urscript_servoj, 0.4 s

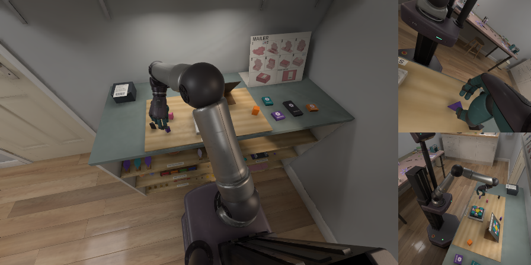R joints -21 39 0 71 22 100 -145, 463 213 899, 0 0 -100, -96 28 0, 24, tips 15 27 124, 24 66 125, 6 66 125, -10 41 66, -21 39 60. Torso joints 543. Base. Head -12 54. Camera 14 141 1418, 57 -12 -81, -20 -98 0
servoj([-0.3630, 0.6823, -0.0027, 1.2452, 0.3769, 1.7393, -2.5304])
rq_move(190)
set_thumb([0.015, 0.027, 0.124])
set_index([0.024, 0.066, 0.125])
set_middle([0.006, 0.066, 0.125])
set_ring([-0.010, 0.041, 0.066])
set_little([-0.021, 0.039, 0.060])
set_torso([0.543])
set_base([0.000, 0.000, 0.0000])
set_head([-0.2042, 0.9491])

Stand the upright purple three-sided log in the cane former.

servoj([-0.3664, 0.6999, 0.0047, 1.2430, 0.3706, 1.7250, -2.5500])
rq_move(196)
set_thumb([0.015, 0.029, 0.124])
set_index([0.023, 0.064, 0.125])
set_middle([0.006, 0.064, 0.125])
set_ring([-0.010, 0.041, 0.065])
